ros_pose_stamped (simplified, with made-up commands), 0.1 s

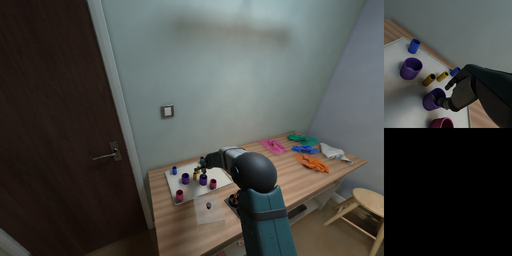R 667 131 885, 2 0 -100, 98 20 2, 14, tips 15 27 124, 15 67 125, 6 43 74. Base. Camera 32 177 1530, 90 4 -44, 4 -100 0
pose: {position: {x: 0.6667, y: 0.1305, z: 0.8850}, orientation: {x: 0.634, y: 0.773, z: 0.004, w: 0.008}}
gripper: {position: 0.0135}
thumb: {thumb_x: 0.0153, thumb_y: 0.0268, thumb_z: 0.1245}
index: {index_x: 0.0150, index_y: 0.0671, index_z: 0.1252}
middle: {middle_x: 0.0061, middle_y: 0.0435, middle_z: 0.0741}
base: {forward: 0.0000, left: 0.0000, turn_left: 0.000}

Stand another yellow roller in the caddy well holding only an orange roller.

pose: {position: {x: 0.6908, y: 0.1680, z: 0.8848}, orientation: {x: 0.619, y: 0.785, z: 0.010, w: 0.008}}
gripper: {position: 0.0133}
thumb: {thumb_x: 0.0153, thumb_y: 0.0269, thumb_z: 0.1245}
index: {index_x: 0.0149, index_y: 0.0672, index_z: 0.1250}
middle: {middle_x: 0.0061, middle_y: 0.0437, middle_z: 0.0743}
base: {forward: -0.0001, left: 0.0000, turn_left: 0.000}
